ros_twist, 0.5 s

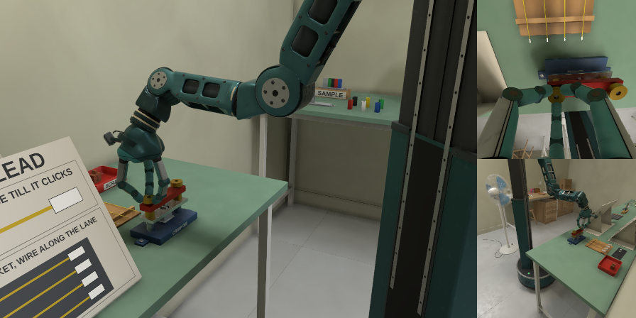R 421 -278 101, -5 0 -100, -98 -21 5, 20, tips 0 -16 149, 14 8 150, -20 11 152. Base. Camera 512 648 514, -29 -90 -34, -95 31 1

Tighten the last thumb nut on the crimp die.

twist: {linear: {x: -0.001, y: 0.001, z: 0.002}, angular: {x: 0.01, y: 0.00, z: 0.00}}
gripper: {position: 0.000}
thumb: {thumb_x: 0.000, thumb_y: -0.046, thumb_z: 0.038}
index: {index_x: 0.053, index_y: 0.032, index_z: 0.068}
middle: {middle_x: -0.062, middle_y: 0.036, middle_z: 0.070}
cmd_vel: {linear: {x: 0.000, y: 0.000}, angular: {z: -0.002}}
